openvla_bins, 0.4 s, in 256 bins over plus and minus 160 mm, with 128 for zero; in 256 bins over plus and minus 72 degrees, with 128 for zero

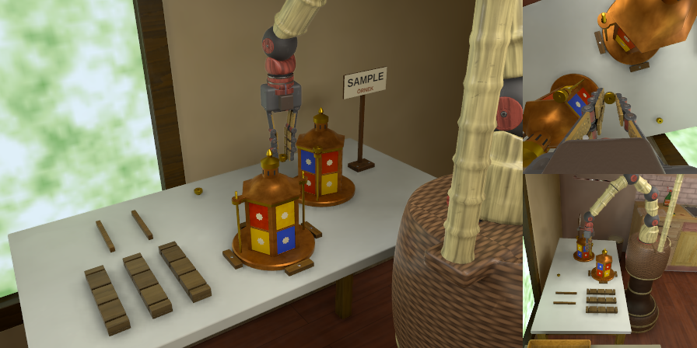R 54 -58 1247, 4 89 45, -96 17 -25, 22. Base. Camera 1444, -5 -90 -43

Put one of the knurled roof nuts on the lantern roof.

146 112 55 127 107 118 31 128 128 128
